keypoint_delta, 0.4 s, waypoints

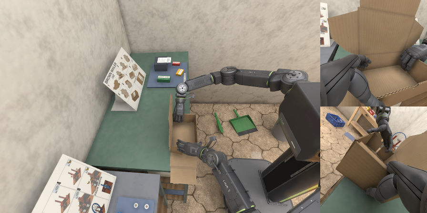R 50 822 597, -7 98 -17, -15 -18 -97, 4, tips 13 28 104, 19 44 104, 3 46 104, -10 47 101, -24 53 92. L 82 776 418, 3 68 73, 99 5 -9, 81, tips 13 20 97, 18 -99 98, 3 -100 100, -8 -99 96, -26 -101 75. Base. Camera 844, -7 75 66, 100 10 0

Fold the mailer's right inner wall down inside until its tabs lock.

R499515503500498488501499497t500499500i498501500m500501500r500501500l500501500 L498505500502494503502498502t501501500i500501500m500501500r476491491l530519504
